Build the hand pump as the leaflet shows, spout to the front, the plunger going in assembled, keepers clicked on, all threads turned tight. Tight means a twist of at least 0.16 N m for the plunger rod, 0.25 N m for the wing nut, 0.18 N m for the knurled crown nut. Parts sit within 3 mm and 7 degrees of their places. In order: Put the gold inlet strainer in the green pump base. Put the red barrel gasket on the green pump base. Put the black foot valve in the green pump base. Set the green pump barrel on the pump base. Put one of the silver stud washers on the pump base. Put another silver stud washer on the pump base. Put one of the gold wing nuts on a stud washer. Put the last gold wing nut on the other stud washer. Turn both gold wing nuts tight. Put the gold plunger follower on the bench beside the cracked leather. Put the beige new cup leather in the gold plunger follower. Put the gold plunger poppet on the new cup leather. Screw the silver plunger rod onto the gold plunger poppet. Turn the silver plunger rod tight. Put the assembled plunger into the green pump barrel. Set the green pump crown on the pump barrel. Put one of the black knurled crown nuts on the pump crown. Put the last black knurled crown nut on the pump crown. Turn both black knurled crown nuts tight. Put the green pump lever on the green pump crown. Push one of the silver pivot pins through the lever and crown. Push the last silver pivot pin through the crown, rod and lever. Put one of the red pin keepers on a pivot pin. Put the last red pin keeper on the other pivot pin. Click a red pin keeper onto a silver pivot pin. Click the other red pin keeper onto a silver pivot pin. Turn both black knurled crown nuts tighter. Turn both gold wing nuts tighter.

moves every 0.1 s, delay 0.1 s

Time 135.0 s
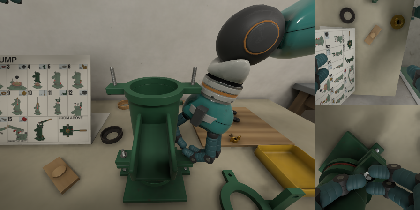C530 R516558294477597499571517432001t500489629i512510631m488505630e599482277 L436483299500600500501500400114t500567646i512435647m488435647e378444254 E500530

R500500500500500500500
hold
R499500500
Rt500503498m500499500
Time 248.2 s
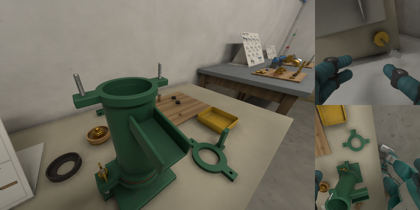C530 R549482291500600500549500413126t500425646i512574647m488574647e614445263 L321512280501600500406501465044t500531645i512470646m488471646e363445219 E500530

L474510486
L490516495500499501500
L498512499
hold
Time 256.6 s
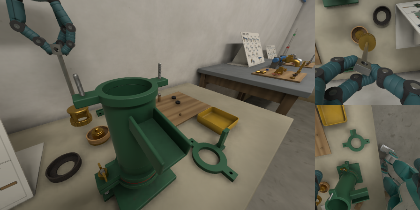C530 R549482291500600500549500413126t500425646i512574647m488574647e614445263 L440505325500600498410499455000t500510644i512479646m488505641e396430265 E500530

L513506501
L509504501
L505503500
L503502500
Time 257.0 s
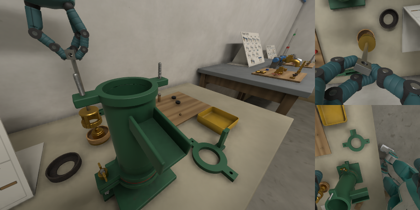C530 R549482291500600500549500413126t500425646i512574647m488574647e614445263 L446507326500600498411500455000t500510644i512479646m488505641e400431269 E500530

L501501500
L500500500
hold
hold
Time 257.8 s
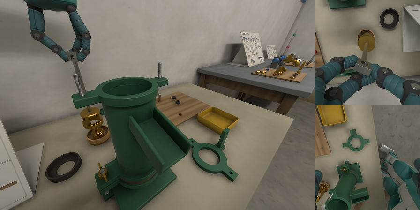C530 R549482291500600500549500413126t500425646i512574647m488574647e614445263 L446508326500600499411499455000t500510644i512479646m488505641e401432269 E500530

L501502500
L501504499
L502505499
L502505499
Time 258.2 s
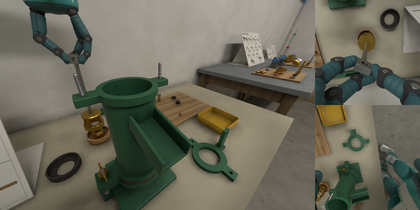C530 R549482291500600500549500413126t500425646i512574647m488574647e614445263 L447510326500600498411499455000t500510644i512479646m488505641e401432270 E500530

L502505499
L501506499
L501506499
L501504500
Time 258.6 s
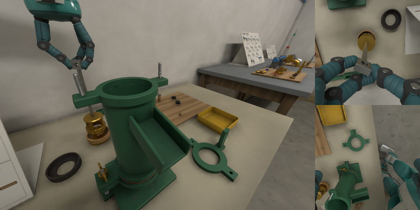C530 R549482291500600500549500413126t500425646i512574647m488574647e614445263 L447513325500600498411499455000t500510644i512479646m488505641e401433270 E500530

L500502500
L500500500
hold
hold
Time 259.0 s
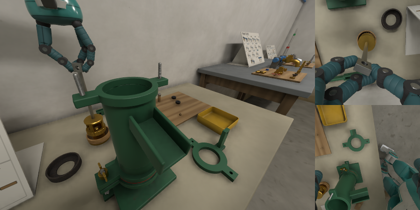C530 R549482291500600500549500413126t500425646i512574647m488574647e614445263 L447515325500600499411499455000t500510644i512479646m488505641e401434271 E500530

hold
hold
L499500500500500499500
L497502499500500498500
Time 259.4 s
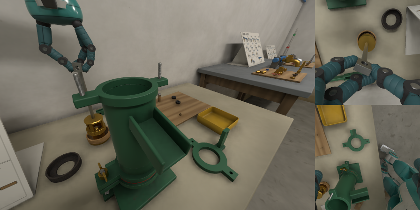C530 R549482291500600500549500413126t500425646i512574647m488574647e614445263 L448515325500600499411499455000t500510644i512479646m488505641e401434271 E500530

L496504499500500498500t500477488i500532484
L497503499501500498500
L497503500501500498500
L498504500500500498500
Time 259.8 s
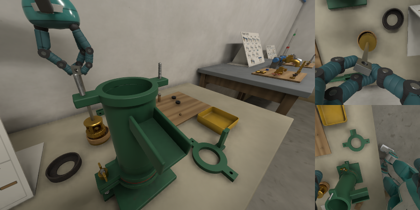C530 R549482291500600500549500413126t500425646i512574647m488574647e614445263 L446517325503600500411503455000t500510644i512479646m488505641e399435270 E500530

L500498500500500500500
L500498500
L500499500500500500500
hold
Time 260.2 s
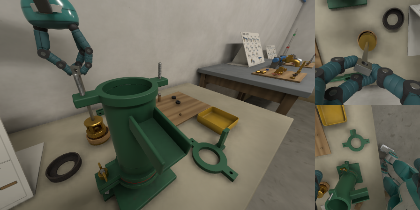C530 R549483291500600500549500413126t500425646i512574647m488574647e614445263 L446516325503600500411503455000t500510644i512479646m488505641e398435270 E500530

hold
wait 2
L500498500500500499500
hold
L500497501
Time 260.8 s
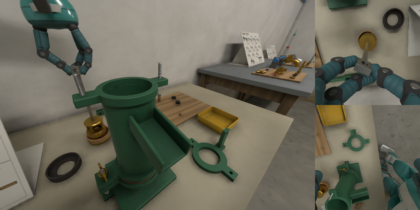C530 R549482291500600500549500413126t500425646i512574647m488574647e614445263 L446516325504600499411503455000t500510644i512479646m488505641e398435269 E500530

hold
hold
hold
L500499501
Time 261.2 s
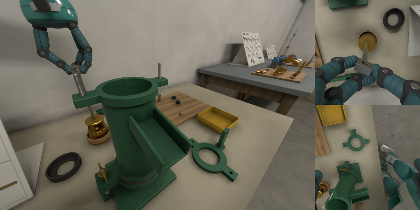C530 R549482291500600500549500413126t500425646i512574647m488574647e614445263 L446516325504600499411504455000t500510644i512479646m488505641e398435269 E500530

hold
hold
L501500500
L501502500
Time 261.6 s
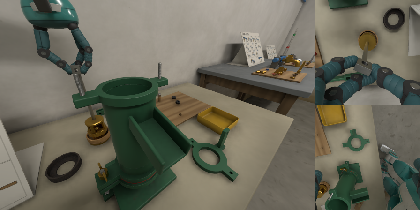C530 R549482291500600500549500413126t500425646i512574647m488574647e614445263 L446516326504600499411504455000t500510644i512479646m488505641e398435270 E500530

L500503500
L499505500
L500498500
hold
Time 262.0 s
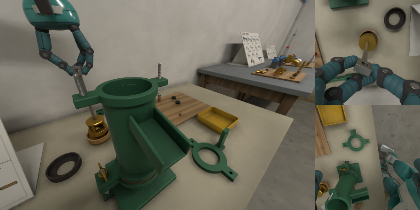C530 R549482291500600500549500413126t500425646i512574647m488574647e614445263 L446517326505600500411504455000t500510644i512479646m488505641e398436270 E500530

L500499500
hold
hold
hold
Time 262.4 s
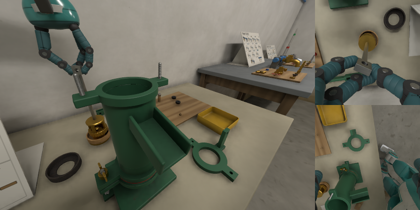C530 R549482291500600500549500413126t500425646i512574647m488574647e614445263 L446516326504600499411504455000t500510644i512479646m488505641e398436270 E500530

L499499500
L499498500
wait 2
L500498499
L499498499
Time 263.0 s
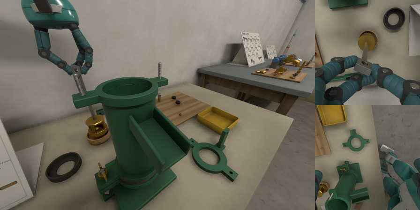C530 R549482291500600500549500413126t500425646i512574647m488574647e614445263 L446516326504600499411504455000t500510645i512479646m488506641e398436270 E500530

hold
hold
L500499499
hold
L499500500
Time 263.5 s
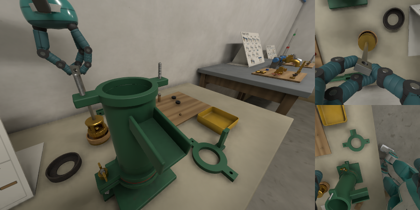C530 R549482291500600500549500413126t500425646i512574647m488574647e614445263 L445516325504600499411504455000t500510645i512479646m488506641e398436269 E500530

L499502500
L500504500
R500500500 L500499500
hold
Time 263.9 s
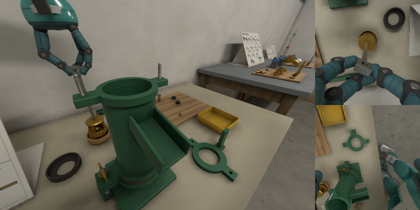C530 R549482291500600500549500413126t500425646i512574647m488574647e614445263 L445517326504600500411504455000t500510645i512479646m488506641e398436270 E500530

hold
hold
L500499499
hold
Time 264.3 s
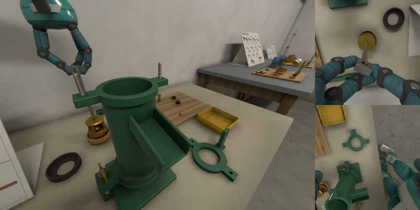C530 R549482291500600500549500413126t500425646i512574647m488574647e614445263 L445516326504600499411504455000t500510645i512479646m488506641e398436269 E500530

hold
L499500499500506500500
L499500497500514500500
L498500499499518500500
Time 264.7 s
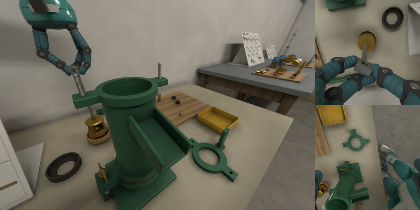C530 R549482291500600500549500413126t500425646i512574647m488574647e614445263 L445517325504600499408504461000t500510645i512479646m488506641e397436269 E500530

L498501503499518500500
L501501505500518500500
L504501506500518500500
L506501504500518500500
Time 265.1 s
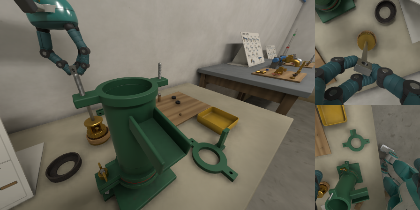C530 R549482291500600500549500413126t500425646i512574647m488574647e614445263 L445517326504600498401504488000t500510644i512479646m488506641e398438270 E500530

L508501501500518500500
L506500498500518500500
L504500495500518500500
L500501494500518500500
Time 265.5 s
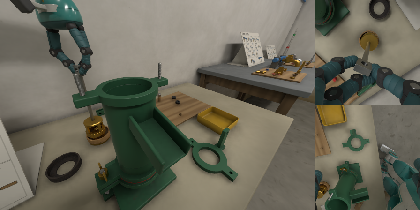C530 R549482291500600500549500413126t500425646i512574647m488574647e614445263 L448517326503600496401504516000t500510644i512479646m488506641e399439272 E500530

L497500495500518500500
L496500499500518499500
L497500503500518499500
L500500504500518500500
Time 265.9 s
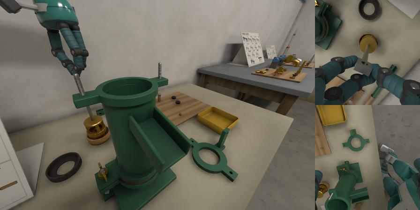C530 R549482291500600500549500413126t500425646i512574647m488574647e614445263 L446517325502600496411504545000t500510644i512479646m488506641e398440272 E500530

L504500503500517500500
L504499502500511500500
L501498501500504500500
hold
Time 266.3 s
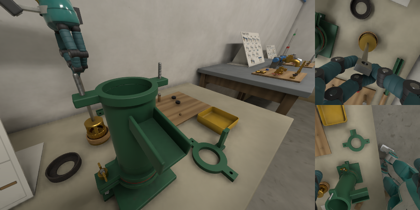C530 R549482291500600500549500413126t500425646i512574647m488574647e614445263 L447517326501600496420503560000t500510645i512479646m488506641e399441273 E500530

L500498500
hold
L500500500
L500503500
L500505500t500477488i500532483m500511493
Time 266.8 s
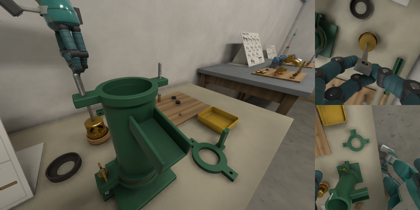C530 R549482291500600500549500413126t500425646i512574647m488574647e614445263 L447518326501600496420503560000t500510645i512479646m488506641e399442273 E500530

L500504499
L500504499
hold
L500498500
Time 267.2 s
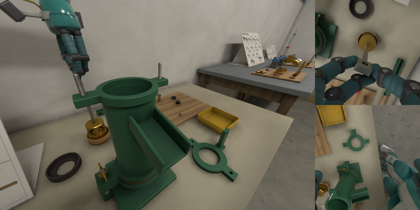C530 R549482291500600500549500413126t500425646i512574647m488574647e614445263 L447519326501600496420503560000t500510645i512480646m488506641e399443273 E500530

hold
hold
hold
hold
hold
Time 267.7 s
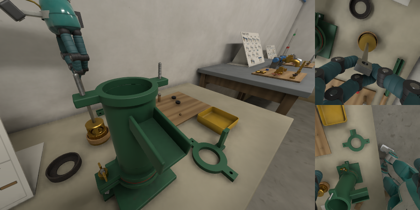C530 R549482291500600500549500413126t500425646i512574647m488574647e614445263 L447519326501600496420503560000t500510645i512480646m488506641e399442273 E500530

L501500500
L501502500500503500500
L501502500502514500500
L502503500504528500500
L503503500503541500500
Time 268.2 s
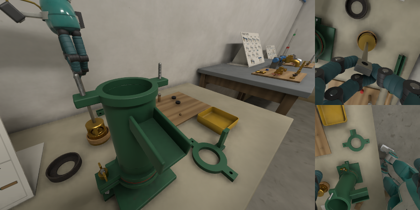C530 R549482291500600500549500413126t500425646i512574647m488574647e614445263 L448519327501600498430502571000t500510645i512480646m488506641e399443273 E500530

L503503500501550500500
L503503499500554500500
L503503499499555500500
L503502498499555500500e500504501
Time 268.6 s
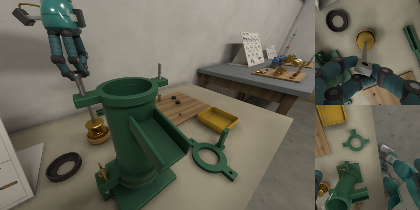C530 R549482291500600500549500413126t500425646i512574647m488574647e614445263 L449519326500600500498500600000t500510645i512480645m488506641e397445273 E500530

L502502498500555500500
L501503497500555500500
L500503496500555500500
L500502497500555500500e496504499
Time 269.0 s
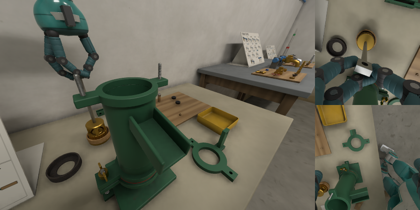C530 R549483291500600500549500413126t500425646i512574647m488574647e614445263 L450520325500600500572500569000t500510645i512480645m488506641e397447273 E500530

L499503497500555500500
L499503497500555500500
L498502497499555500500
L497502498499555500500e497503498
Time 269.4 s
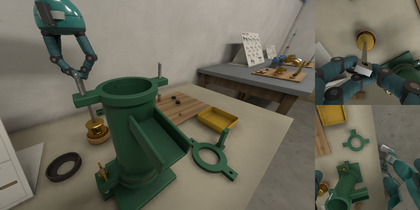C530 R549482291500600500549500413126t500425646i512574647m488574647e614445264 L450519323500600500600500494000t500510645i512480645m488506641e395449272 E500530

L497503499500555500500
L497503499500555500500
L496503499499555500500
L496503500499555500500
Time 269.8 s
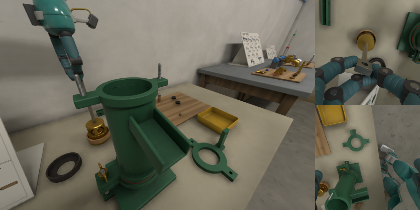C530 R549483291500600500549500413126t500425646i512574647m488574647e614445263 L448520323500600500554500416000t500510645i512480645m488506641e393451271 E500530

L497502501499555500500e499503500
L498502502500555500500
L498502502500554500500
L498502502499546500500
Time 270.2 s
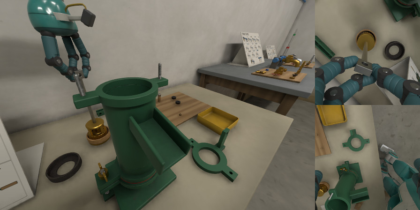C530 R549483291500600500549500413126t500425646i512574647m488574647e614445263 L447520323501600500486500401000t500510645i512480645m488506641e392452271 E500530

L499501502499536501500
L500500501500520500500
L501501500500507500500
hold
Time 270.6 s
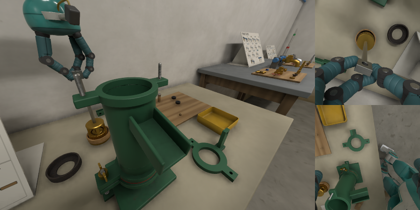C530 R549482291500600500549500413126t500425646i512574647m488574647e614445263 L446520324500600500445500416000t500510645i512480646m488506641e392454271 E500530

hold
L500499500
hold
hold
hold
L500499500
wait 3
Lt500477488i500529487m500509494
L501500499t500489495i500515494m500504497
Lt500501500i500500501m500499500
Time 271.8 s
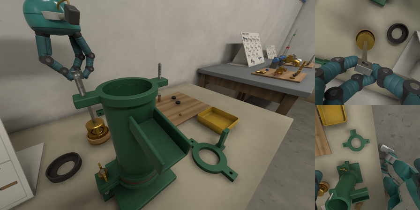C530 R549482291500600500549500413126t500425646i512574647m488574647e614445263 L446520324500600499445500416000t500510645i512480646m488506641e392454271 E500530

L500500500t500503500i500499500m500497500
Lt500504500i500498500m500496500
R500500500 Lt500504500i500497499m500495500
Lt500510500i500491500m500483503
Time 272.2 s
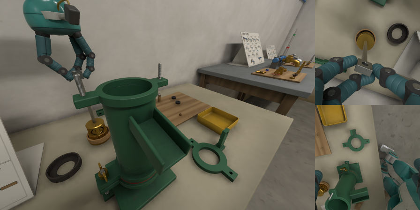C530 R549482291500600500549500413126t500425646i512574647m488574647e614445263 L446520324500600500445500417008t500515645i512477646m488502641e392454271 E500530

Lt500517500i500483500m500466504
Lt500518500i500484500m500467504
Li500491500m500477503
Lt500506500i500499500
